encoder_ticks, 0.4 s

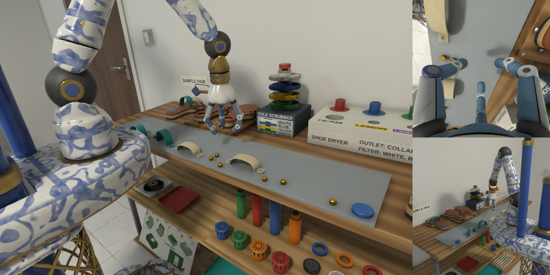R joints 22 24 -7 121 13 34 -23, 413 -170 81, 6 5 -100, 96 -28 4, 57, tips 0 -37 146, 32 18 146, -31 18 147. Torso joints 541. Base. Camera -159 -640 370, 66 64 -40, 66 -74 -10
2301,2318,1967,3427,2190,2439,1791,57,0,-37,146,32,18,146,-31,18,147,541,0,0,2048

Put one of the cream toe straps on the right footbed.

2368,2317,1873,3447,2270,2423,1860,57,0,-37,147,32,18,146,-32,18,147,542,0,0,2048
